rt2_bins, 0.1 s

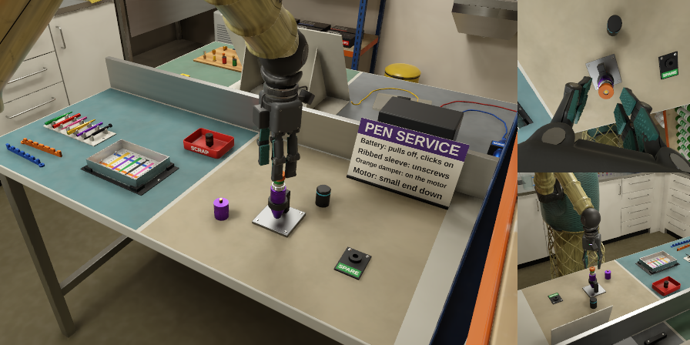R 831 -255 155, -1 1 -100, -55 -84 0, 50. Base. Camera 193 -623 632, 69 45 -56, 55 -84 1

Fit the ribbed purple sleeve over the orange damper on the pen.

0 122 141 131 128 128 128 141 128 128 128
